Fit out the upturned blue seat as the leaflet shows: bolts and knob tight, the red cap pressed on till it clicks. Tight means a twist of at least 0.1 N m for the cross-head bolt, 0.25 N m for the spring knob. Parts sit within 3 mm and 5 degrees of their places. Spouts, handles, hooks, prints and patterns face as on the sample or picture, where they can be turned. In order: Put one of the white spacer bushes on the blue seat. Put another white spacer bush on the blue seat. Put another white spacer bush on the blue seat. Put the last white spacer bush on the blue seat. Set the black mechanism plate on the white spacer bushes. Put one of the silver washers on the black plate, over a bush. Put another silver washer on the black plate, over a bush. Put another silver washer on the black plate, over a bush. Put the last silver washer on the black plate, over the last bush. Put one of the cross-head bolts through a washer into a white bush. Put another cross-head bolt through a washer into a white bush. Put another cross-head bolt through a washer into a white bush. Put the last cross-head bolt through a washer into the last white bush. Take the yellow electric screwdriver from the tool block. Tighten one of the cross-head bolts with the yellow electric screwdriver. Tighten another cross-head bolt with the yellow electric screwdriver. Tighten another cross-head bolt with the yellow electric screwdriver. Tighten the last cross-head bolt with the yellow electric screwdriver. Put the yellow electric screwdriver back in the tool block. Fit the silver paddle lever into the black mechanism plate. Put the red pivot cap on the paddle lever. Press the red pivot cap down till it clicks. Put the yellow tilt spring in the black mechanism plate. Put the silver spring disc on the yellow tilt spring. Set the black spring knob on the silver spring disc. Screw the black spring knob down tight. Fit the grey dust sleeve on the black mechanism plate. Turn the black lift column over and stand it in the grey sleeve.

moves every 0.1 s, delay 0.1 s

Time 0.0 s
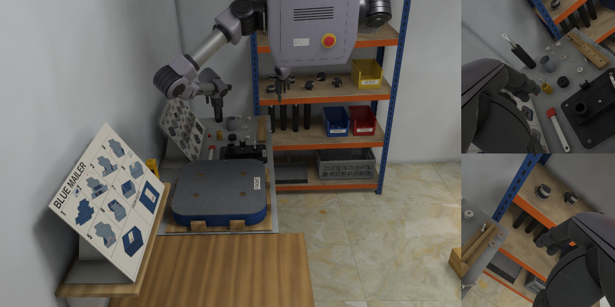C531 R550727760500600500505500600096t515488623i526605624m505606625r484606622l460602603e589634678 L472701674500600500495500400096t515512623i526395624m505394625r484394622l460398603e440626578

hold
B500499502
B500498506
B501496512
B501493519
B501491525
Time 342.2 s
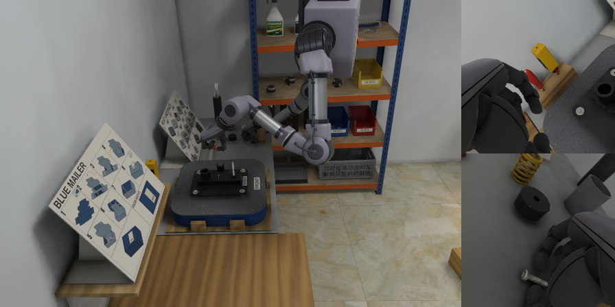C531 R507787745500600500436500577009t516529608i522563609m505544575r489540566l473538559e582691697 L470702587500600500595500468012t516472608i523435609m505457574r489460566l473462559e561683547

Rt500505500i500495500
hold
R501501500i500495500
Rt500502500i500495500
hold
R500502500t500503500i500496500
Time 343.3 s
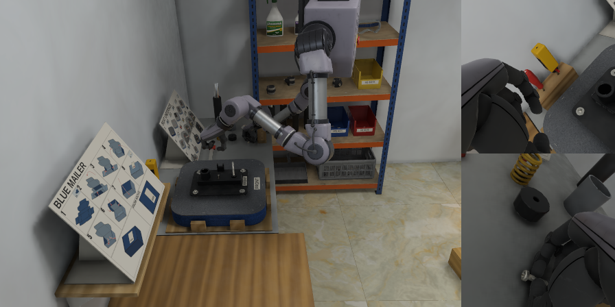C531 R507787745500600500436500577000t516537608i521552610m505544575r489540566l473538559e582691698 L470702587500600500595500468012t516472608i523435609m505457574r489460566l473462559e561683547

R501501499t501505497i500495496r500500497l500500497
Rm500500497r500500497
Ri500495498m500500497r500500497
Rm500500497r500500497l500500498
Rm500500497r500500497l500500498
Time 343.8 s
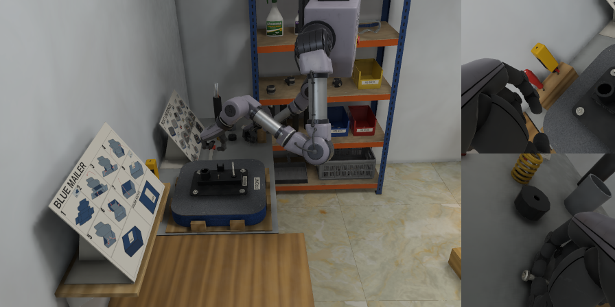C531 R507787745500600500436500577000t516538607i521551608m505544570r489540562l473538556e582691697 L470702587500600500595500468012t516472608i523435609m505457574r489460566l473462559e561683547

Rt501505498i500495497m500500497r500501497l500500498
Rm500500497r500501497l500501498
R500497500 L496503503501501500500t499504500i500496500
R500492500m500500497r500501498l500501498 L490509508503503499500t499505500i500495500
R498484500499500500500t501503499i500496498l500501498 L483515514505505499500
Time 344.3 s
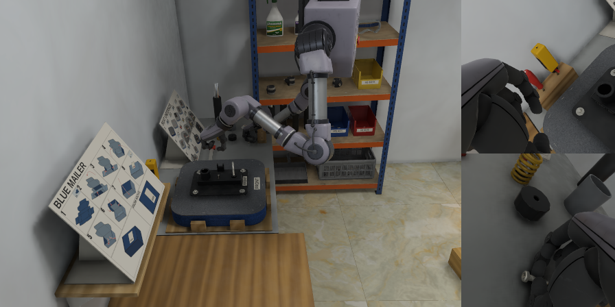C531 R507786745500600500436500577000t516538607i521551609m505544566r488541557l473539553e582691697 L469702588500600501595500468013t516473608i523434609m505457574r489460566l473462559e561684548

R494477499498500500500 L477518519506507499500
R483478495495499501500i500497498m500500501r500500502l500500501 L473520525508508499500t500501500
R467484491491499501500 L470519529509509499500
R455487486488499501500t501503499m500500503 L469518534510509500500
R450487482487497502500 L470515537511509502500
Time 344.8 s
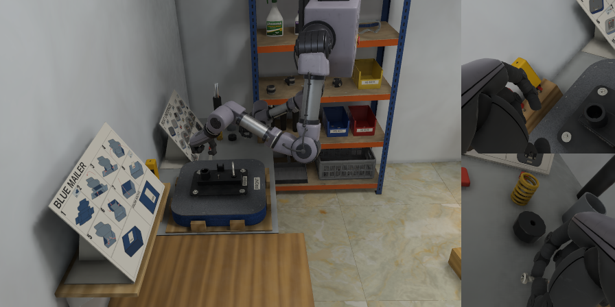C531 R503778743499600495435503576000t515538607i521551609m505544564r488542557l472539552e581691695 L459711598504599511590501457019t515477608i523430610m505457574r489460566l473462559e551688560

R454486480487496502500 L473512538511509502500
R456483478487495502500 L475509538511508502500
R455480477488494503500 L474506541512508503500
R457478477488494504500 L476503542512508504500
R461477476489493505500 L479500542511507504500
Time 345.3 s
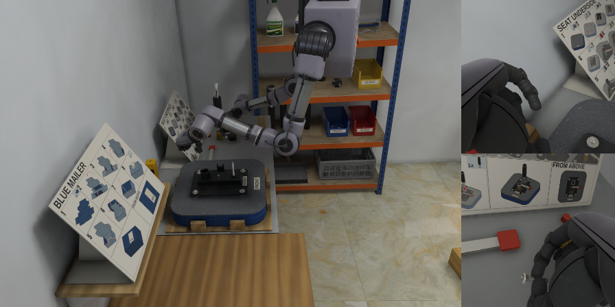C531 R474768731496595469429518568000t515538607i521551609m505544567r488542558l472539553e561685697 L443718622506594533581515443019t515477608i523430610m505457574r489460566l473462559e537689576

R462474475489493505500 L480498543511506504500
R462472474489492505500 L480496545511506504500
R464471475490492505500 L482493544511506504500
R466469475490492506500 L484491544510505504500
R467467474490491507500 L486490545510505505500
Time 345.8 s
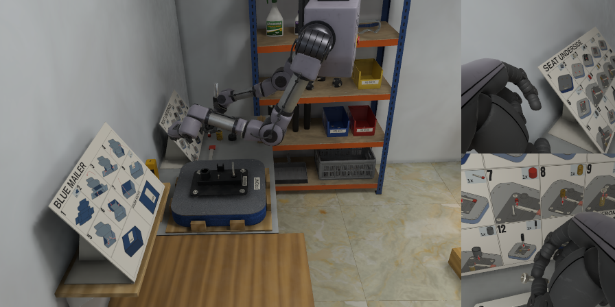C531 R453754718492587451418523553000t515538607i521551609m505544567r488542558l472539553e547677699 L433716647505586551572532438019t515478608i523430610m505457574r489460566l473462559e526685591

R468465474491491507500 L487487546510505505500
R469464474492491507500 L488485546510504504500
R472464475492492507500 L490486543509504504500
R475464476492492507500 L493489543508503504500
R479467478493492507500 L495496538506502503500
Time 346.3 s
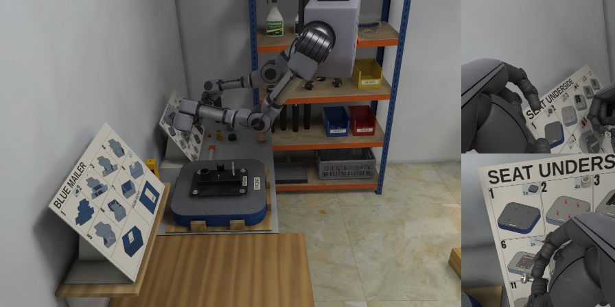C531 R436735704491577436408518536000t515538607i521551609m505544567r488542558l472539553e535667700 L427709672504576565563548439019t515478608i523430610m505457574r489460566l473462559e516677604

R483472482494493506500 L498507530
R488479487496496505500 L500513520501500500500
R492485491497497503500 L501513514
R495492495498498502500 L500509507
R497496498 L499503502500500501500
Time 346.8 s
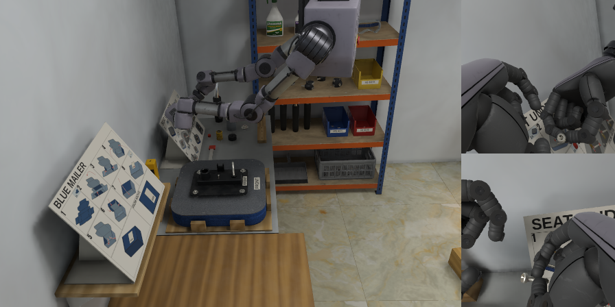C531 R427722695490570429404512525000t515538607i521551609m505544567r488542558l472539553e529661700 L426711686504572569561553441019t515478608i523430610m505457574r489460566l473462559e511671612

hold
hold
hold
hold
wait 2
L501501501501499501500
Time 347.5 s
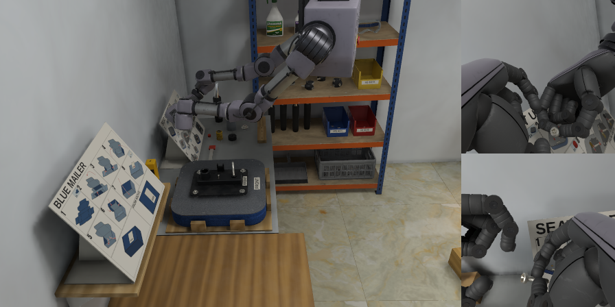C531 R426720694490569428403511523000t515538607i521551609m505544567r488542558l472539553e529660700 L426713687504572569561553441019t515478608i523430610m505457574r489460566l473462559e510671612

L501502502502497503500
L502503503502496504500
L502503504502495505500
L503504505503495505500
L503504505503495505500
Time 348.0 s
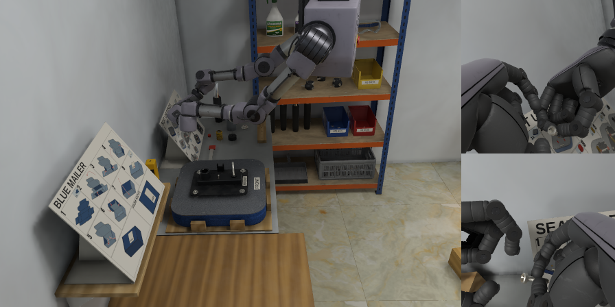C531 R426720694490569428403511523000t515538607i521551609m505544567r488542558l472539553e529660700 L426714689496570571561558446019t515478608i523430610m505457574r489460566l473462559e514673612

L501505505503496504500
L500507506502497504500
R500500500 L499506506501498502500
L499504505
hold
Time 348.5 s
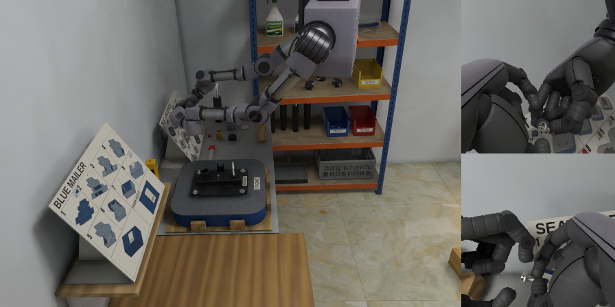C531 R427720694490569428403511523000t515538607i521551609m505544567r488542558l472539553e529660700 L427717692487566574560565453019t515478608i523430610m505457574r489460566l473462559e516674613

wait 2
Lt500498500i500502500
Lt500495500i499505500
Rt502502500i500496498r500500501l500500501
Li499505500
Li499505500
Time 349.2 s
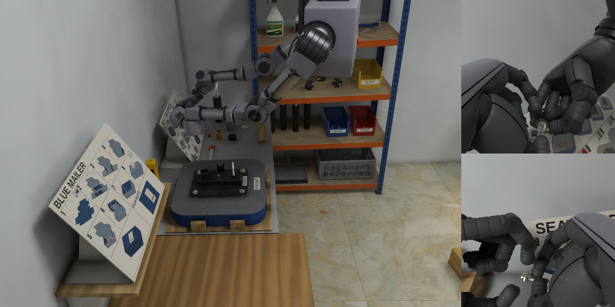C531 R427720694490569428403511523000t515538607i521551609m505544567r488542559l472539553e529660700 L427717692487566574560565453014t515474608i523434610m505457574r489460566l473462559e515674614

Li499505500
Lt500498500i499505500
Lt500497500i499505500
Lt500496500i499505500
Lt500496500i499505500
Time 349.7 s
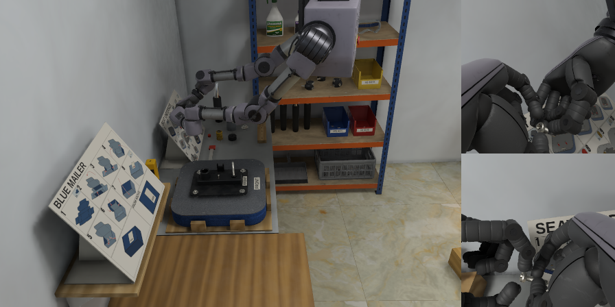C531 R427720694490569428403511523000t516538608i521551609m505544567r488542559l472539554e529660700 L427717692487566574560565453007t515471608i522441610m505457574r489460566l473462559e515674614

Lt500496500i499505500
Lt500496500i499505500
Lt500496500i500500499
Lt501499499i500502498
Lt501497498i500504497m500500498r500500498l500500498
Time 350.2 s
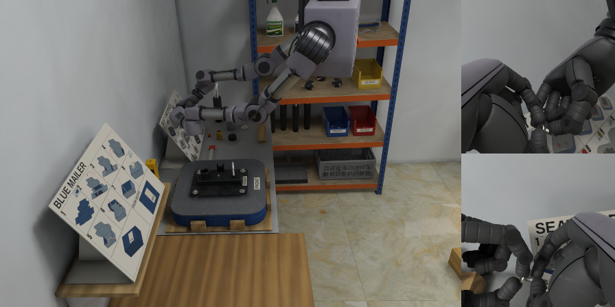C531 R427720694490569428403511524000t516538608i521551610m505544567r488542559l472539554e529660700 L427717692487566574560565453000t515466609i521447610m505457574r489460566l473462559e515674614

Lm500500497r500500497
Rt501504498i500495496m500500499r500500499 Lt501496498i500506497m500500497l500500497
Rt501505498i500494496m500501498l500500499 Lt501495498m500500497r500500497
Lm500500497r500500497l500500498
Rt501506497i499493495m500501498r500501498l500501498 Lm500500497l500500498
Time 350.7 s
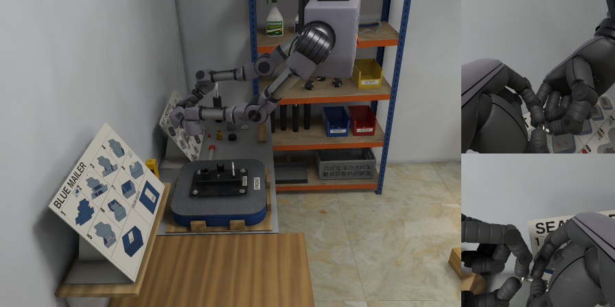C531 R427720694490569428403511523000t516537608i521551610m505544566r488542559l472539554e529660700 L427717692487566574560565453000t515467608i521447609m505457571r489460563l473462556e515674614

Lm500500497r500500497l500500498
hold
Lm500500497r500499497l500499498
hold
Lm500500497r500499498l500499498
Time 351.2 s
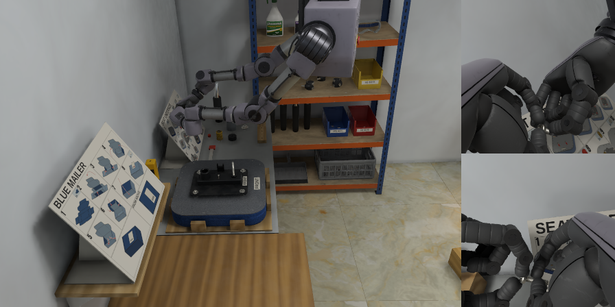C531 R427720694490569428403511523000t516537608i521551609m505545564r488543557l472540552e529660700 L427717692487566574560565453000t515467608i521447609m505456566r488459558l473462554e515674614

Rm500500499r500500499l500500499
hold
Lm500499499r500499499l500499499
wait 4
Rt501503499i500497498
Rt500500501i500499500
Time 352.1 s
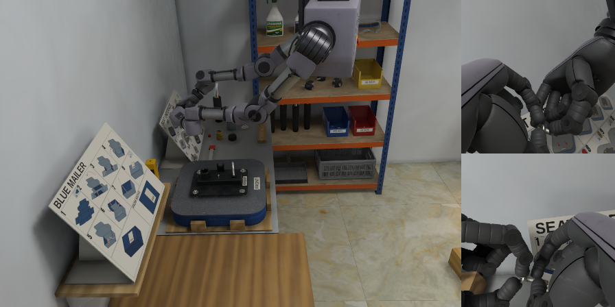C531 R427720694490569428403511523000t516537608i521551610m505545563r488543556l472540551e529660700 L427717692487566574560565453000t515467608i521447609m505455563r488457556l472460551e515674614

Rt500499500i500501500
hold
Rt500498500i500502500
Rt500498500i500502500
Rt500495500i501507500m500499503r500499502l500499502
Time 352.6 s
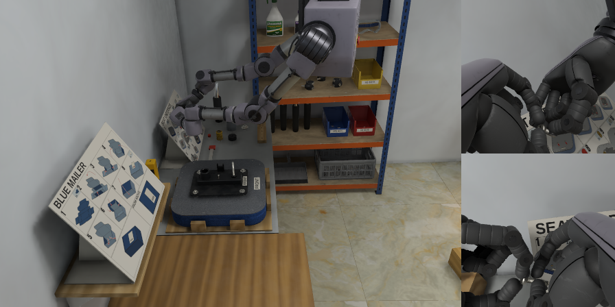C531 R427720694490569428403511523000t515536608i521552610m505545563r488543556l472540551e529660700 L427717692487566574560565453000t515467608i521447609m505455563r488457556l472460551e515674614

Rt500492501i501510500m500499506r500499505l501498505
Rt500492501i501510500m500498507r500499505l501498506
Rt500495500m500499507r500499506l500499505
Rt500499499m500500505r500499505l500500504
Ri500501500r500499504
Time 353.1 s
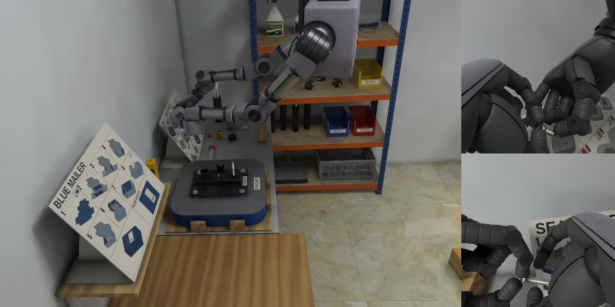C531 R427720694490569428403511523011t515527609i522564610m505543572r489541562l473538557e529660700 L427717692487566574560565453000t515467608i521447609m505455563r488457556l472460551e515674614

hold
Rm500500501
R500497505r500500501
R500492514
R503490519501498500500 L501498498
R507491518502494500500 L502494494
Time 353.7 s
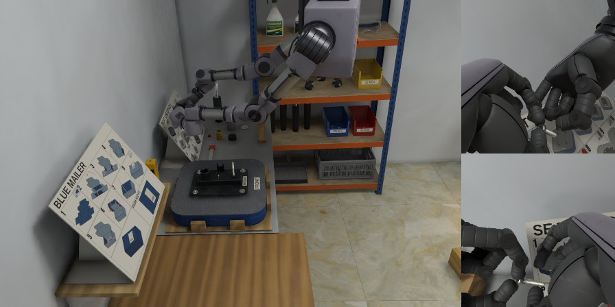C531 R427719696490569428403511523011t515528608i522564610m505543574r489540566l473538559e529660702 L427717692487566574560565453000t515467608i521447609m505455563r488457556l472460551e515674614

R512499507503490501500 L506493487499499500500
R516508493504486502500 L511493479497499499500
R519515482504483502500 L519497472494498498500
R520516479504482502500 L525501466491497497500
R519514480504482503500 L530503463490497496500
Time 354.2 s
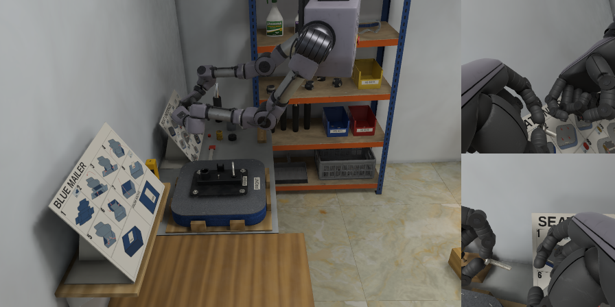C531 R434720697503573432400508504011t515528608i522564610m505543574r489540566l473538559e530661704 L431714683486570570562562451000t515467608i521447609m505455563r488457556l472460551e526681610

R520513481504482503500 L532504461490496496500
R520512481503483503500 L532505460489496496500
R520511482502483504500 L531505461489497496500
R520511483501483505500 L531505462489497496500
R519510483501483505500 L531505461489497496500
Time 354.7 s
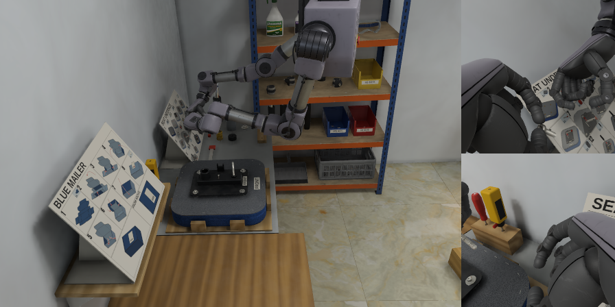C531 R445727687519578441404502472011t515528608i522564610m505543574r489540566l473538559e530662701 L447716661487583554569547445000t515467608i521447609m505455563r488457556l472460551e547689604

R520509483501482506500 L532505461489497495500
R519508484500483506500 L531505461489497496500
R519507485499483506500 L532505460488497496500
R520507485498483506500 L532506461489497495500
R519506485498484507500 L531505462489496495500
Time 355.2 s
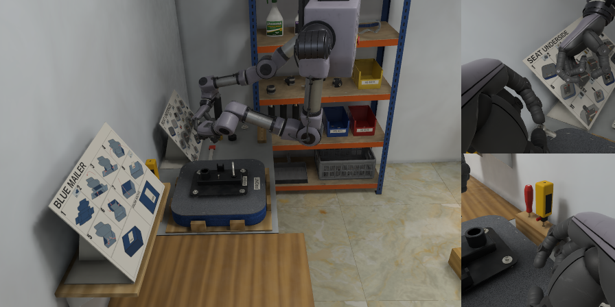C531 R455732678528581449418493443011t515528608i522564610m505543574r489540566l473538559e530662699 L463719639490593535575530441000t515467608i521447609m505455563r488457556l472460551e564692595

R518506485498484507500 L530505461489497496500
R520506485497484507500 L531507461489497496500
R518504485496484508500 L531509461489497496500
R519505486496485508500 L529516464489497496500
R518503487495485508500 L526526467490497496500
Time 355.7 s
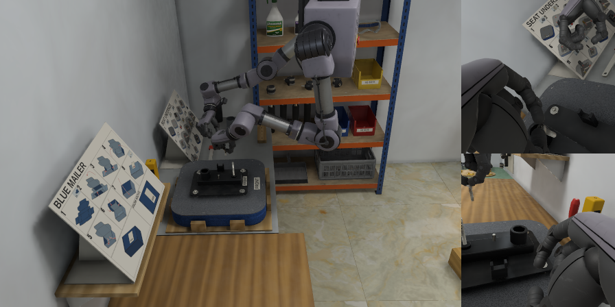C531 R465736670531583454440480422011t515528608i522564610m505543574r489540566l473538559e531663696 L479722617495599516581514442000t515467608i521447609m505455563r488457556l472460551e579691582

R516503488495487508500 L521534473492497497500
R513501490496489507500 L516539479494498497500
R510501492497491505500 L512538485495499498500
R507501495497494503500 L509534489496499499500
R504500498498496502500 L506526493
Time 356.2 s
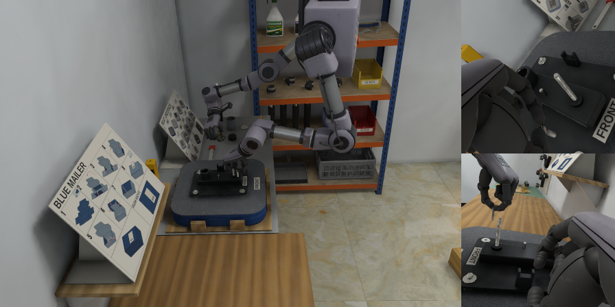C531 R473737664530584455463467413011t515528608i522564610m505543574r489540566l473538559e532664694 L490740602500600502583501445000t515467608i521447609m505455563r488457556l472460551e588687573

L503518497
R500500499 L500511499
hold
hold
L500500500
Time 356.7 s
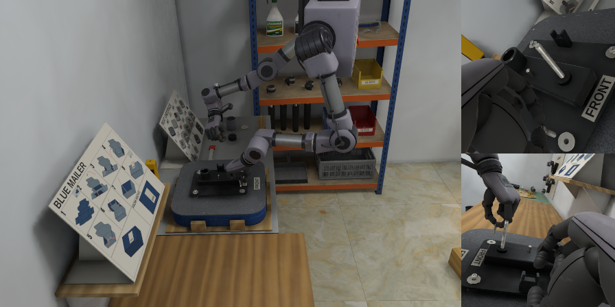C531 R474737663530584455467465413011t515528608i522564610m505543574r489540566l473538559e531663694 L491749600500600500584500445000t515467608i521447609m505455563r488457556l472460551e589687573

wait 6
L500501500
L501503500
L502505500
L502506501
L502506501
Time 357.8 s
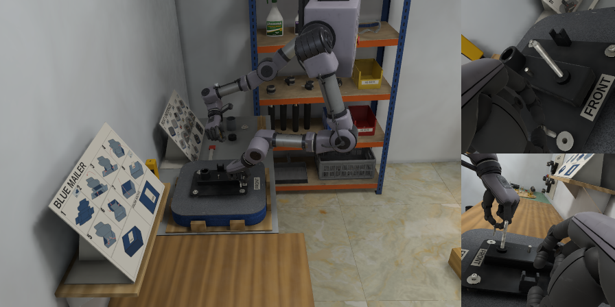C531 R474737663530584455467465413011t515528608i522564610m505543574r489540566l473538559e531663694 L492750600500600500584500445000t515467608i521447609m505455563r488457556l472460551e589687573

L501505500
L501505500
L501505500
L501505500
L500504500
